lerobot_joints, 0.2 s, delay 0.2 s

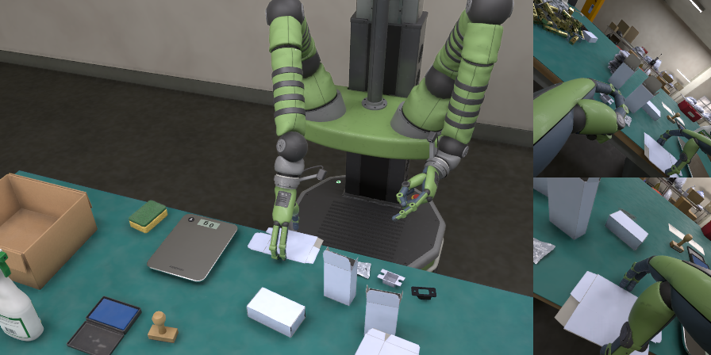R joints -30 48 -17 94 132 -20 -122, 707 -40 18, -7 1 -100, 100 1 -7, 96, tips 15 -11 144, 23 100 144, 6 100 143. L joints -10 29 -28 145 -32 -67 77, 563 182 97, 51 -80 -32, -84 -55 3, 0, tips 35 -91 108, 30 -119 143, 5 -30 68. Torso joints 324. Camera 1689 379 1040, -72 -34 -61, -39 92 -6
{"right_j1.pos": -30.3, "right_j2.pos": 48.1, "right_j3.pos": -17.2, "right_j4.pos": 93.7, "right_j5.pos": 131.6, "right_j6.pos": -19.6, "right_j7.pos": -121.6, "right_grip.pos": 81, "right_thumb_x.pos": 15.2, "right_thumb_y.pos": -10.8, "right_thumb_z.pos": 144.1, "right_index_x.pos": 23.2, "right_index_y.pos": 99.8, "right_index_z.pos": 143.7, "right_middle_x.pos": 5.9, "right_middle_y.pos": 100.5, "right_middle_z.pos": 143.1, "left_j1.pos": -10.2, "left_j2.pos": 28.5, "left_j3.pos": -28.0, "left_j4.pos": 145.2, "left_j5.pos": -32.4, "left_j6.pos": -66.9, "left_j7.pos": 76.5, "left_grip.pos": 0, "left_thumb_x.pos": 34.9, "left_thumb_y.pos": -91.4, "left_thumb_z.pos": 108.1, "left_index_x.pos": 29.6, "left_index_y.pos": -118.9, "left_index_z.pos": 143.4, "left_middle_x.pos": 5.2, "left_middle_y.pos": -30.1, "left_middle_z.pos": 68.1, "t1.pos": 324.3}

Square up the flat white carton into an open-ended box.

{"right_j1.pos": -45.9, "right_j2.pos": 53.0, "right_j3.pos": -37.6, "right_j4.pos": 100.7, "right_j5.pos": 125.2, "right_j6.pos": -4.2, "right_j7.pos": -104.9, "right_grip.pos": 91, "right_thumb_x.pos": 15.0, "right_thumb_y.pos": -21.1, "right_thumb_z.pos": 142.9, "right_index_x.pos": 23.2, "right_index_y.pos": 103.3, "right_index_z.pos": 144.1, "right_middle_x.pos": 5.8, "right_middle_y.pos": 103.0, "right_middle_z.pos": 143.7, "left_j1.pos": -11.0, "left_j2.pos": 33.4, "left_j3.pos": -27.1, "left_j4.pos": 142.8, "left_j5.pos": -38.4, "left_j6.pos": -62.6, "left_j7.pos": 73.8, "left_grip.pos": 0, "left_thumb_x.pos": 34.8, "left_thumb_y.pos": -91.3, "left_thumb_z.pos": 108.1, "left_index_x.pos": 29.6, "left_index_y.pos": -118.7, "left_index_z.pos": 143.4, "left_middle_x.pos": 5.2, "left_middle_y.pos": -30.1, "left_middle_z.pos": 67.9, "t1.pos": 324.2}
